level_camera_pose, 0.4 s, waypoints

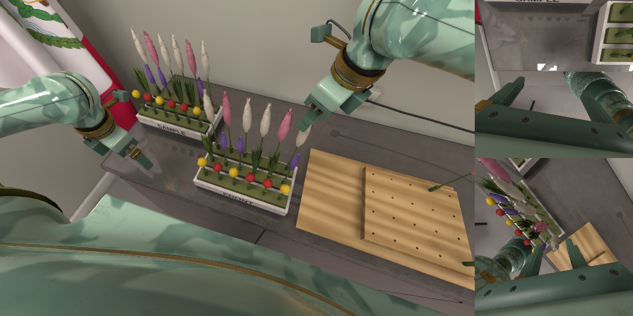R 159 310 279, -13 98 15, 72 -1 69, 45. L -284 435 264, 3 100 6, 85 0 -53, 110. Base. Camera 638, 0 86 50, 100 0 0
R540577320487598515572499569045 L429609316503600506585500447110 B500500500

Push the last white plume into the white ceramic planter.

R533569321499600504586499551045
